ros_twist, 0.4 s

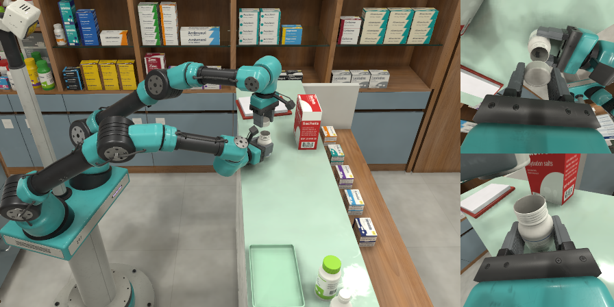R 771 204 52, 47 87 -14, 88 -48 0, 50. L 763 216 152, 0 0 -100, -50 -86 0, 43. Camera 993 -976 903, -23 77 -60, 96 28 0

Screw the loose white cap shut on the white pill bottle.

right_twist: {linear: {x: -0.001, y: 0.001, z: 0.000}, angular: {x: 0.00, y: 0.00, z: 0.01}}
right_gripper: {position: 0.040}
left_twist: {linear: {x: 0.009, y: -0.007, z: -0.005}, angular: {x: 0.00, y: 0.00, z: 0.00}}
left_gripper: {position: 0.033}
